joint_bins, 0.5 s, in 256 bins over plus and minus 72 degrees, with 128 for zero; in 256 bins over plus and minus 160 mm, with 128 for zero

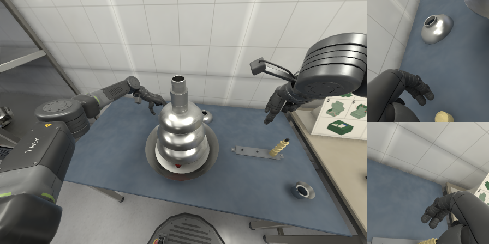R joints 137 46 -112 120 79 -86 95, 480 -205 275, 0 1 -100, 91 -41 0, 42, tips 15 18 124, 24 75 125, 7 76 125, -10 41 66, -21 39 59. L joints 92 35 -98 45 128 -57 -63, 665 268 60, 0 0 -100, -50 87 0, 47, tips 15 -16 124, 24 -78 126, 6 -78 125, -10 -41 66, -22 -39 60. Torso joints 197. Base. Head 10 39. Camera 149 15 560, 67 14 -73, 17 -98 -2

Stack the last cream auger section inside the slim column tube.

118 147 112 122 107 131 135 112 128 128 128 128 128 128 128 128 128 128 128 128 128 128 128 128 128 128 128 128 128 128 124 128 128 128 128 128 128 128 128 128 128 128 128 128 128 128 127 128 128 128 128 128
